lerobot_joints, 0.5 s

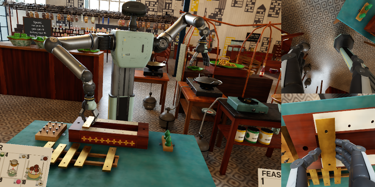R joints 83 73 -123 122 -55 -22 67, 332 -361 914, 1 0 -100, 42 91 1, 36, tips 0 -27 144, 23 26 147, 0 26 146, -23 26 146. L joints 21 133 -11 127 -74 40 -150, 314 463 1305, 0 0 -100, 0 -100 0, 126, tips 0 76 145, 23 -74 147, 0 -74 147, -23 -74 147. Torso joints 893. Base. Camera 1542 -545 1517, -87 39 -31, 38 92 9
{"right_j1.pos": 83.4, "right_j2.pos": 73.4, "right_j3.pos": -122.8, "right_j4.pos": 122.0, "right_j5.pos": -55.5, "right_j6.pos": -21.6, "right_j7.pos": 67.0, "right_grip.pos": 28, "right_thumb_x.pos": 0.0, "right_thumb_y.pos": -27.4, "right_thumb_z.pos": 144.2, "right_index_x.pos": 23.0, "right_index_y.pos": 26.0, "right_index_z.pos": 146.7, "right_middle_x.pos": 0.0, "right_middle_y.pos": 26.1, "right_middle_z.pos": 146.3, "right_ring_x.pos": -23.0, "right_ring_y.pos": 26.2, "right_ring_z.pos": 146.3, "left_j1.pos": 20.8, "left_j2.pos": 133.5, "left_j3.pos": -11.2, "left_j4.pos": 127.0, "left_j5.pos": -73.7, "left_j6.pos": 40.1, "left_j7.pos": -149.6, "left_grip.pos": 100, "left_thumb_x.pos": 0.0, "left_thumb_y.pos": 75.7, "left_thumb_z.pos": 144.9, "left_index_x.pos": 23.0, "left_index_y.pos": -74.1, "left_index_z.pos": 146.5, "left_middle_x.pos": 0.0, "left_middle_y.pos": -74.1, "left_middle_z.pos": 146.5, "left_ring_x.pos": -23.0, "left_ring_y.pos": -74.1, "left_ring_z.pos": 146.5, "t1.pos": 893.2, "forward.pos": 0.0, "left.pos": 0.0, "turn_left.pos": 0.0}

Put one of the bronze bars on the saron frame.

{"right_j1.pos": 82.4, "right_j2.pos": 72.2, "right_j3.pos": -122.7, "right_j4.pos": 120.6, "right_j5.pos": -54.9, "right_j6.pos": -20.7, "right_j7.pos": 66.8, "right_grip.pos": 17, "right_thumb_x.pos": 0.0, "right_thumb_y.pos": -4.4, "right_thumb_z.pos": 136.2, "right_index_x.pos": 23.0, "right_index_y.pos": 13.0, "right_index_z.pos": 142.7, "right_middle_x.pos": 0.0, "right_middle_y.pos": 13.1, "right_middle_z.pos": 143.3, "right_ring_x.pos": -23.0, "right_ring_y.pos": 13.2, "right_ring_z.pos": 143.3, "left_j1.pos": 20.8, "left_j2.pos": 133.5, "left_j3.pos": -11.3, "left_j4.pos": 127.1, "left_j5.pos": -73.6, "left_j6.pos": 40.1, "left_j7.pos": -149.6, "left_grip.pos": 100, "left_thumb_x.pos": 0.0, "left_thumb_y.pos": 75.7, "left_thumb_z.pos": 144.9, "left_index_x.pos": 23.0, "left_index_y.pos": -74.1, "left_index_z.pos": 146.5, "left_middle_x.pos": 0.0, "left_middle_y.pos": -74.1, "left_middle_z.pos": 146.5, "left_ring_x.pos": -23.0, "left_ring_y.pos": -74.1, "left_ring_z.pos": 146.5, "t1.pos": 893.4, "forward.pos": -0.1, "left.pos": 0.0, "turn_left.pos": 0.0}
